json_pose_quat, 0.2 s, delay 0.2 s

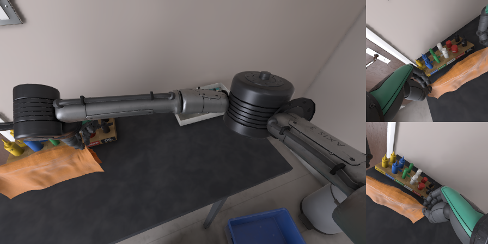R 409 205 154, -4 6 -100, 98 19 -3, 0, tips 17 44 123, 22 57 123, 5 53 123, -10 42 60, -22 40 55. L 361 402 154, -1 -8 -100, -98 -21 3, 0, tips 17 -44 122, 21 -58 123, 4 -55 124, -10 -40 66, -21 -39 60. Base. Head -9 41. Camera 129 -12 511, 67 -11 -74, -15 -99 2
{"right": {"position": [0.409, 0.205, 0.154], "rotation": [0.036, -0.635, -0.772, -0.012], "gripper": 0.000, "thumb": [0.017, 0.044, 0.123], "index": [0.022, 0.057, 0.123], "middle": [0.005, 0.053, 0.123], "ring": [-0.010, 0.042, 0.060], "little": [-0.022, 0.040, 0.055]}, "left": {"position": [0.361, 0.402, 0.154], "rotation": [0.034, 0.779, -0.626, 0.019], "gripper": 0.000, "thumb": [0.017, -0.044, 0.122], "index": [0.021, -0.058, 0.123], "middle": [0.004, -0.055, 0.124], "ring": [-0.010, -0.040, 0.066], "little": [-0.021, -0.039, 0.060]}, "base": [0.000, 0.000, 0.000], "head": [-0.149, 0.721]}

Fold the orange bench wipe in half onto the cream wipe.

{"right": {"position": [0.431, 0.154, 0.172], "rotation": [0.042, -0.635, -0.771, -0.006], "thumb": [0.018, 0.054, 0.118], "index": [0.021, 0.046, 0.118], "middle": [0.005, 0.051, 0.122], "little": [-0.021, 0.040, 0.055]}, "left": {"position": [0.384, 0.352, 0.172], "rotation": [0.041, 0.776, -0.629, 0.014], "thumb": [0.018, -0.055, 0.118], "index": [0.021, -0.048, 0.119], "middle": [0.005, -0.050, 0.121]}, "head": [-0.151, 0.720]}
